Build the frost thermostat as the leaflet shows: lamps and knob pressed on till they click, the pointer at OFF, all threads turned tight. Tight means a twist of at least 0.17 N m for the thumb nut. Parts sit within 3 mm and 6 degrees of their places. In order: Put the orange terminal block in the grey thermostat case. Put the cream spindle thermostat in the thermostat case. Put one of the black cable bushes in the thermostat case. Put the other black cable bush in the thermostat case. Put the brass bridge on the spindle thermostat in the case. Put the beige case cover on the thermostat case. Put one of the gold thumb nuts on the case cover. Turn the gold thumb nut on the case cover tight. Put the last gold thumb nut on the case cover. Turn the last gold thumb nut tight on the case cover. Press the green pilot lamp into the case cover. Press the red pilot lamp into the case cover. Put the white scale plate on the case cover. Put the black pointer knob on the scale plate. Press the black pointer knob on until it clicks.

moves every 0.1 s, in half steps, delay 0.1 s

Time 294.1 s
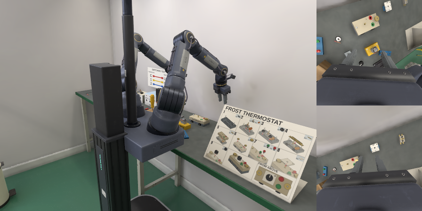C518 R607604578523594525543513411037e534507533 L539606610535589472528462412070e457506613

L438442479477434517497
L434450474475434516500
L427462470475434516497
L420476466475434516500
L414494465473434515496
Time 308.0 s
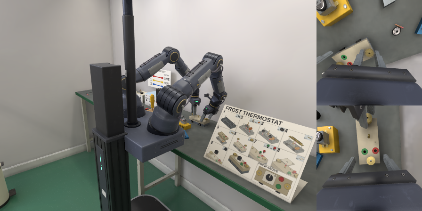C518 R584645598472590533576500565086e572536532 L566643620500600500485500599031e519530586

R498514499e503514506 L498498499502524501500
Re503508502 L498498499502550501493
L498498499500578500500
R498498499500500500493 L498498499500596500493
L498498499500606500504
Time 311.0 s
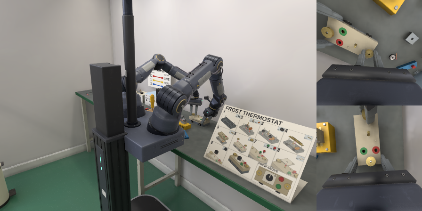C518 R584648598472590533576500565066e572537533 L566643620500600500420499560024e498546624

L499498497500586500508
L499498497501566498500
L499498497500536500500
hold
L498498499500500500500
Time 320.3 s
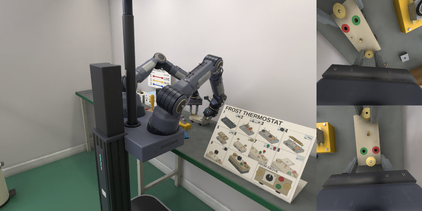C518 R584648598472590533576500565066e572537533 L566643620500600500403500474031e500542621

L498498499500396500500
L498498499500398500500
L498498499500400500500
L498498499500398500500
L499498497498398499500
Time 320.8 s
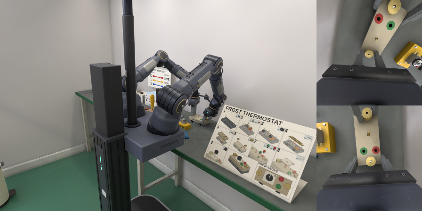C518 R584648598472590533576500564066e572537533 L566643620499600500468500405031e504537615

L499498497498398499500
L497498498500398500500e512492484
L498498499500398500500
L498498499500398500500
L499498497500396500500
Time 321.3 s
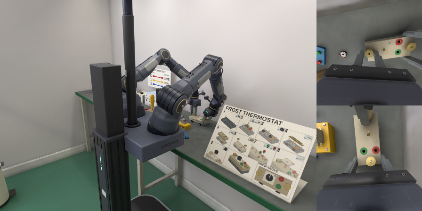C518 R584648598472590533577500564066e572537533 L566643620500600499561500420031e507534609

L499498497500398500500
L498498499500398500500
L498498499500398500500
L498498499500398500500
L498498499500398500500
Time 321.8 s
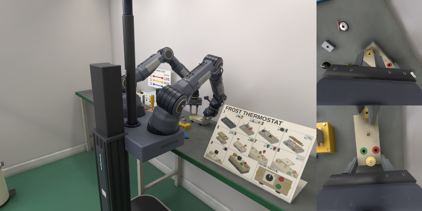C518 R584648598472590533577500564066e572537533 L566643620500600500600500505031e511531601

L498498499500396500500
L498498499500400500500e515500478
L498500499500398500500
L498500499501398498500
L498498499501398498493
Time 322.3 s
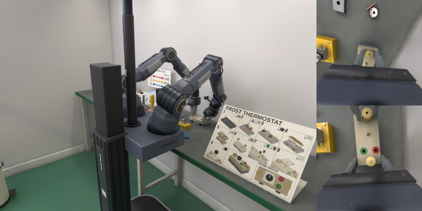C518 R584648598472590533577500564066e572537533 L566643620500600500552500585031e516530593

L498498499500396500500
L498498499500400500500
L499498497500418500500
L498498499500442500500
L498498499500490500492
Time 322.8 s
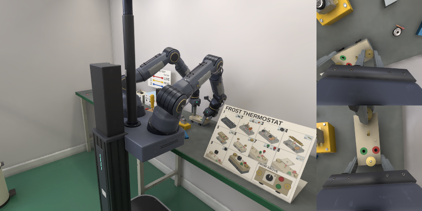C518 R584648598472590533576500564066e572537533 L566643620500600500474500596024e520531586

L497498498500538500500
L497500498500572500500
L498500499500594500500
L498500499500602500493
L498500499500602500504e480504539
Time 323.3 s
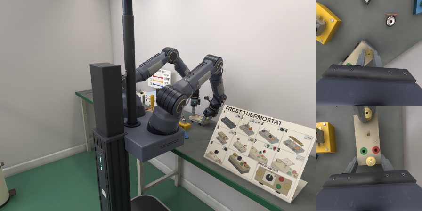C518 R584648598472590533576500565066e572537533 L566643620500600500539500592022e517530591

L498500499500604500500
L498500499500602500500
L498500499500602500500
L498500499500602500500
L497500498500604500500
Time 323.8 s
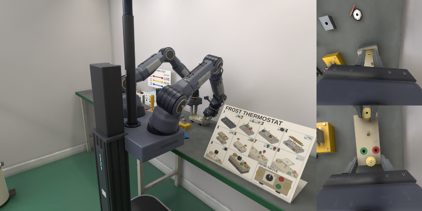C518 R584648598472590533576500565066e572537533 L566643620500600500598500519022e512531600

L497500498500602500500
L497500498500602500500
L497500498500604500500
L498500496500602500500
L497500498500602500500
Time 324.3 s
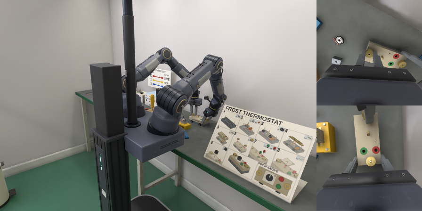C518 R584648598472590533576500565066e572537533 L566643620500600500571500429022e508533608

L497500498500602500500
L498500499502602501500e488522530
L498500499502602501500
L498500499500602500500
L498500499500602500500
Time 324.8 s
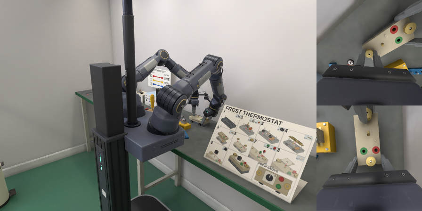C518 R584648598472590533576500565066e572537533 L566643620500600500482500402022e503537615

L498500499502604501500
L498500499502602501500
L498500499500602500500
L498500499500602500500
L498500499500604500500
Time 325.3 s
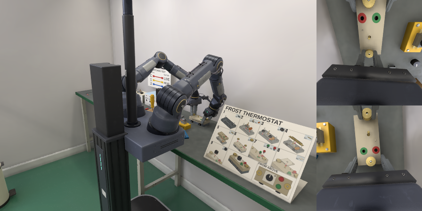C518 R584648598472590533576500565066e572537533 L566643620500600500408500460022e501541620

L498500499500602500500
L498500499500604500500e490524517
L498500499501604498500
L499500497501602498500
L499500497500604500500
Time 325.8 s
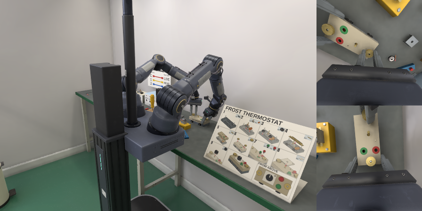C518 R584648598472590533576500565066e572537533 L566643620500600500416500554022e498546624

L499500497500598500510
L499500497501582498509e493520512
L499500497501562498500
L499500497500534500500
L499500497500512500500
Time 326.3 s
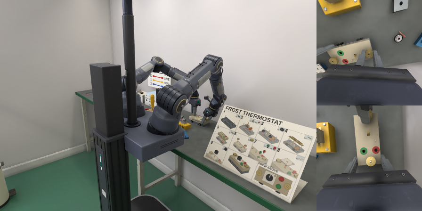C518 R584648598472590533576500565066e572537533 L566643620500600500467500595022e496549626

hold
hold
hold
hold
L498498499
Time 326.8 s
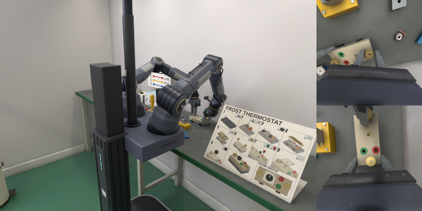C518 R584648598472590533576500565066e572537533 L566643620500600500468500595031e496549626

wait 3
L498498499500476500500
L498498499500450500500
L498496499500424500500
L498498499500406500500
L499498497500400500500
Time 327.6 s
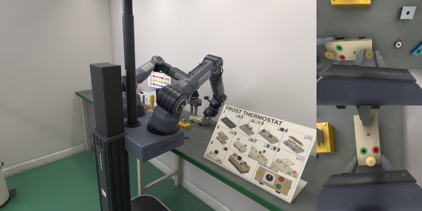C518 R584648598472590533576500564066e572537533 L566643620500600500431500572031e498546624

L499498497500398500500e510494490
L499498497500398500500
L498498499500396500500
L498498499500396500500
L498498499500396500500
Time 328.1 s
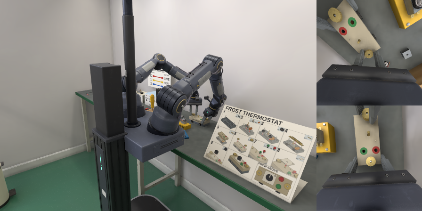C518 R584648598472590533577500564066e572537533 L566643620500600500401500483031e500542621

L498498499500398500500
L499498497500398500500
L499498497500398500500
L498498499500398500500
L498498499500396500500e511492485
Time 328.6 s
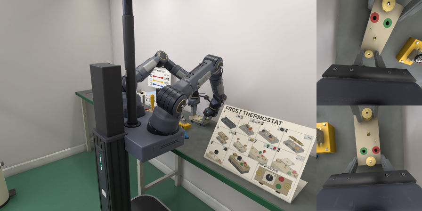C518 R584648598472590533577500564066e572537533 L566643620500600500459500409031e504537615

L498498499500398500500
L498498499500400500500
L498498499500398500500
L498498499500398500500
L499498497501398498500
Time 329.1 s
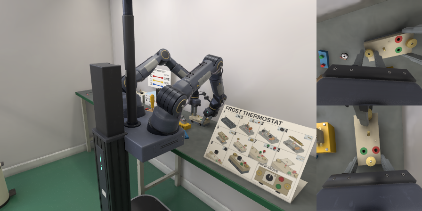C518 R584648598472590533577500564066e572537533 L566643620499600500552500415031e507534609

L499498497501398498500
L498498499498398499500
L498498499498400499500
L498500499500396500500
L497500498500396500500e516498477
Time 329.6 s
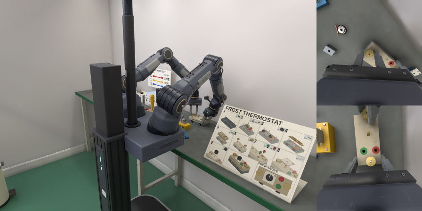C518 R584648598472590533577500564066e572537533 L566643620501600500600499495031e511531602

L498498499500396500500
L498498499500398500500
L499498497500398500500
L498498499500400500500
L498498499500396500493
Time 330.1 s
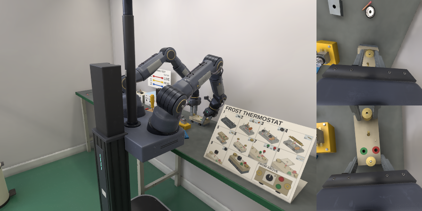C518 R584648598472590533577500564066e572537533 L566643620500600500560500580031e516530594

L498498499500396500500
L498498499500402500500
L498500499501418498493
L497500498501442498500
L497500498500490500493e509506489
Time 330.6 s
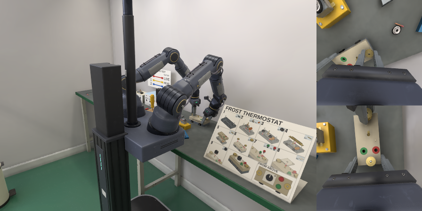C518 R584648598472590533576500565066e572537533 L566643620501600500478500597024e520530586

L498500499500538500500
L497500498500574500500
L497500498502592501500
L498500499502600501500
L498500499500602500500
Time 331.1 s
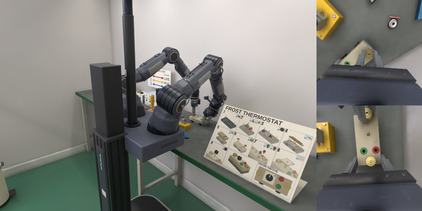C518 R584648598472590533576500565066e572537533 L566643620501600500529499596024e517530590

L498500499500604500500
L498500499500604500500
L498500499500602500500
L498500499500604500500
L498500499500604500500
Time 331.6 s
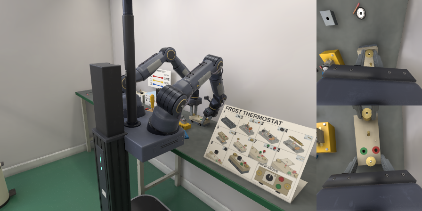C518 R584648598472590533576500565066e572537533 L566643620501600500596500529024e513530599

L498500499500602500500
L497500498500604500500
L497500498500602500500
L497500498502602501500
L497500498500602500500
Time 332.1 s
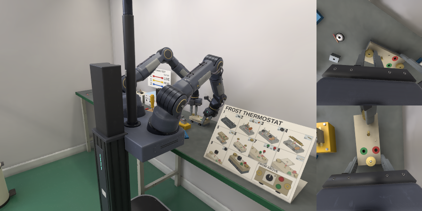C518 R584648598472590533576500565066e572537533 L566643620500600500577500436024e509532606

L498500499500602500500e484520532
L498500499500602500500
L498500499500602500500
L498500499502604501500
L498500499502604501500
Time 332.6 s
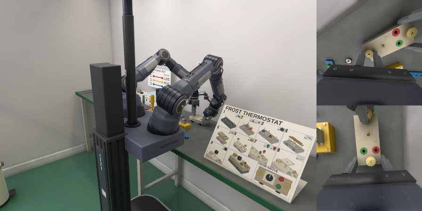C518 R584648598472590533576500565066e572537533 L566643620500600500491500400024e505536614

L498500499500600500500
L498500499500604500500
L498500499501604498500
L498500499501602498500
L498500499500600500500
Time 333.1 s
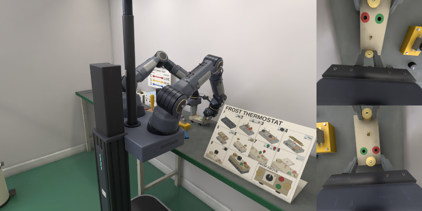C518 R584648598472590533576500565066e572537533 L566643620500600500412500452024e501540619

L498500499500602500500e488524521
L498500499501604498500
L499500497500602500500
L499500497500604500500
L499500497501602498500
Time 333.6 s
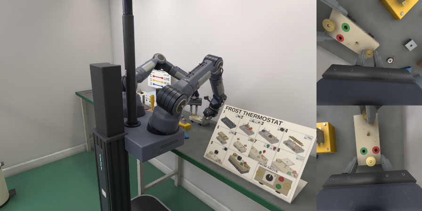C518 R584648598472590533576500565066e572537533 L566643620500600500411500545024e499545623

L499500497500600500510e487528518
L498500499500582500508
L498500499500562500500
L499500497500534500500
L499498497
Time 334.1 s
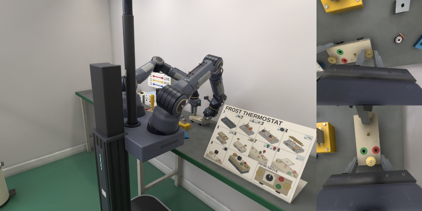C518 R584648598472590533576500565066e572537533 L566644620500600500466500594032e497549626

L498498499501502498500
hold
L498498499
hold
hold
L498498499500476500500
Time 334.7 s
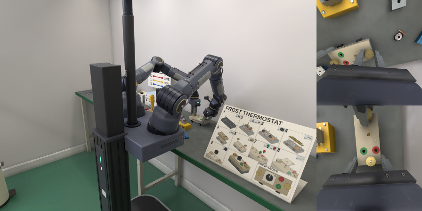C518 R584648598472590533576500565066e572537533 L566644620500600501468499595032e496549626

L498498499500448500500e504502498
L499498497500424500500
L499498497498408499500
L499498497498400499500
L497498498500396500500
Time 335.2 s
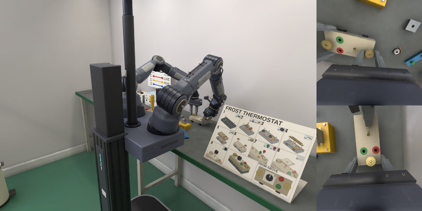C518 R584648598472590533576500564066e572537533 L566644620500600500413500549032e498546624

L498498499500398500500
L498498499500396500500
L498498499500398500500e511492488
L499498497500398500500
L498498499500398500500
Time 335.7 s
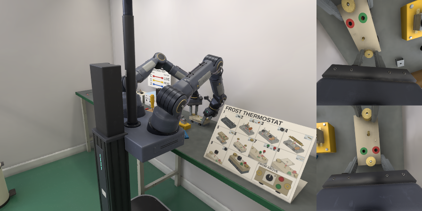C518 R584648598472590533577500564066e572537533 L566644620500600500410500456032e500542620

L498498499500396500500
L498498499500398500500
L499498497498398499500
L499498497498400499500
L498498499500398500500
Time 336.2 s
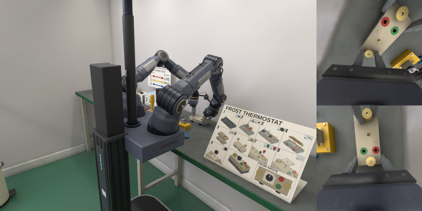C518 R584648598472590533577500564066e572537533 L566643620500600500487500401032e504537615

L498498499500398500500e513494485
L498498499500398500500
L498498499500398500500
L499498497500396500500
L498498499498398499500
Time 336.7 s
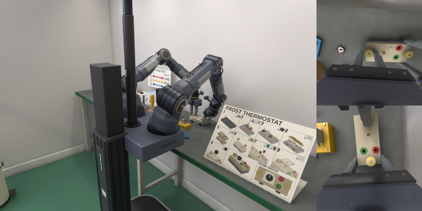C518 R584648598472590533577500564066e572537533 L566643620500600500574500433032e508533608

L498498499498396499500
L498498499500398500500
L498500499500398500500
L498500499500398500500
L497498498500398500500
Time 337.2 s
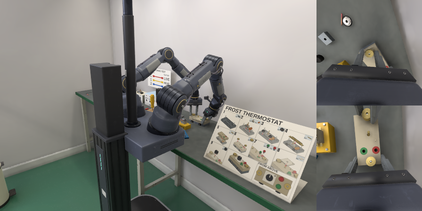C518 R584648598472590533577500564066e572537533 L566644620500600500597500525032e512531600

L499498497500398500500e514498476
L498498499500398500500
L497498501500400500500
L498498499500400500493
L499498497500398500500
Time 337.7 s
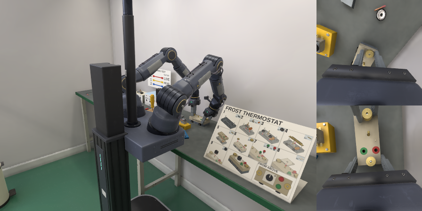C518 R584648598472590533577500564066e572537533 L566643620500600500535500594032e516530593

L498498499500400500500
L498500499501418498493
L498500499501444498493
L498500499500490500500e511508485
L498500499500538500500
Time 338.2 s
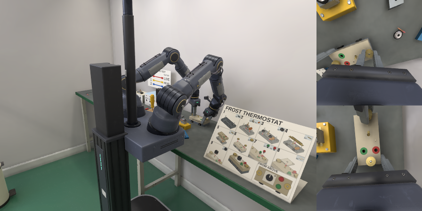C518 R584648598472590533576500564066e572537533 L566643620500600500476500597023e520531586

L498500499500574500493
L498500499500596500504
L498500499500602500500
L498500499502604501500
L498500499500602500500
